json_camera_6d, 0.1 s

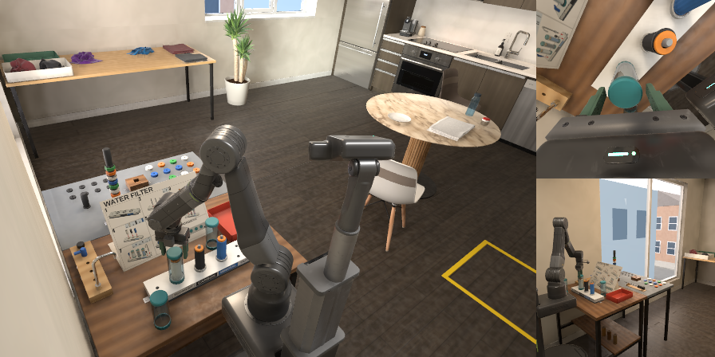R -344 276 1264, -8 82 56, 99 14 -7, 72. Base. Camera 1141, 8 -83 -56
{"arm": {"position": [-0.344, 0.276, 1.264], "rotation": [0.139, -0.550, 0.824, 0.987, 0.141, -0.073], "gripper": 0.072}, "base": [0.000, 0.000, 0.000]}

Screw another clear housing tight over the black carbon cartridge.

{"arm": {"position": [-0.344, 0.274, 1.263], "rotation": [0.143, -0.550, 0.823, 0.987, 0.143, -0.076], "gripper": 0.072}, "base": [0.000, 0.000, 0.000]}
